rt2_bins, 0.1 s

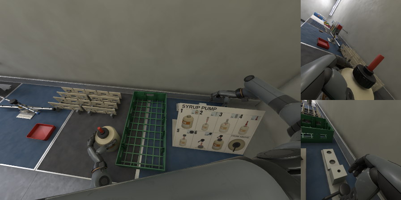R 485 -543 931, -12 25 -96, 90 44 0, 61, tips 16 8 124, 27 85 125, 6 86 125, -13 40 67. L 370 203 953, 87 -40 -28, -42 -91 -3, 96, tips 17 20 118, 28 -99 125, 6 -104 124, -17 -101 121. Base. Head -10 53. Camera 124 -14 1563, 59 -10 -80, -17 -98 0

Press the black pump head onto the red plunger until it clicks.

0 128 128 128 128 128 128 92 128 128 128 128 128 128 128 128 128 128 128 128 128 128 128 128 128 128 15 128 128 128 128 128 128 128 128 128 128 128 128 128 128 128 128 128
